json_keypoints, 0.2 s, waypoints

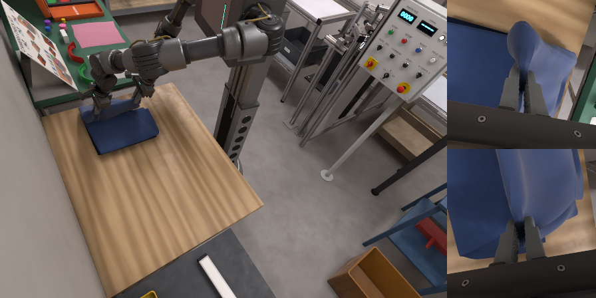R 451 -52 151, 43 -10 -90, 14 -97 18, 11. L 625 -28 152, 29 -16 -94, 14 -97 21, 8. Base. Camera 618 882 1048, -39 -47 -79, -88 43 18
{"right": {"points": [399.0, -39.8, 258.5, 448.6, -36.9, 148.2, 452.9, -66.7, 153.7]}, "left": {"points": [590.5, -7.9, 265.0, 627.1, -41.2, 154.8, 623.1, -13.9, 148.8]}, "base": [0.0, 0.0, 0.000]}

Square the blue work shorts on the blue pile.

{"right": {"points": [396.2, -31.2, 253.9, 445.6, -29.5, 143.7, 449.6, -56.4, 148.6]}, "left": {"points": [589.7, -0.3, 260.0, 626.2, -33.2, 149.8, 622.6, -8.2, 144.1]}, "base": [0.0, 0.0, 0.001]}
